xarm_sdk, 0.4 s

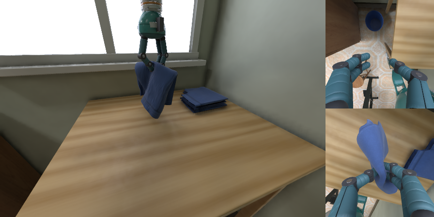R 557 -202 966, 1 0 -100, 21 -98 0, 1, tips 0 -9 142, 12 10 145, -12 10 145. L 446 223 985, 1 -1 -100, -21 -98 0, 43, tips 0 31 146, 12 -30 147, -12 -30 147. Base. Head -28 30. Camera 187 -42 1031, 77 -41 -50, -47 -88 0
right.set_servo_cartesian([557.0, -202.3, 965.7, -179.9, -0.5, 12.4])
right.set_gripper_position(10)
right.move_thumb(0.0, -8.6, 142.1)
right.move_index(11.5, 9.9, 144.7)
right.move_middle(-11.5, 10.1, 144.8)
left.set_servo_cartesian([446.3, 223.1, 984.9, 179.8, -0.4, -12.1])
left.set_gripper_position(292)
left.move_thumb(0.0, 30.8, 145.6)
left.move_index(11.5, -29.5, 146.7)
left.move_middle(-11.5, -29.5, 146.9)
base.move(0.0, 0.0, 0.0)
head.move(-27.9, 29.9)

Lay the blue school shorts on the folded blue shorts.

right.set_servo_cartesian([570.4, -241.1, 949.3, -179.9, -0.9, -1.2])
right.set_gripper_position(0)
right.move_thumb(0.0, 16.5, 127.1)
right.move_index(11.5, -11.2, 133.8)
right.move_middle(-11.5, -11.2, 134.2)
left.set_servo_cartesian([446.2, 223.2, 985.1, 179.8, -0.4, -12.1])
left.move_index(11.5, -29.1, 146.7)
left.move_middle(-11.5, -29.4, 146.9)
